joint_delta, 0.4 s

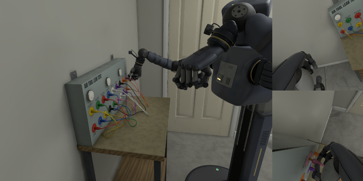R joints 39 63 -17 98 60 -95 143, 573 -451 1013, 67 42 -62, -23 -67 -70, 1, tips 18 35 105, 19 57 107, 6 46 62, -10 43 55, -22 42 51. L joints 94 68 -53 119 83 -101 46, 456 302 1188, 0 0 -100, -100 1 0, 11, tips 18 -28 106, 17 -66 108, 6 -43 74, -10 -40 66, -22 -39 59. Torso joints 680. Base. Camera 682 734 1369, -13 -93 -35, -99 15 -5

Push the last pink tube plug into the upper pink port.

R499502505499493506508499t504525483i506476480m500500500r500500499l500500500 L500498499499499500501499t500500500i500501500m500500500r500500500l500500500 B500500500
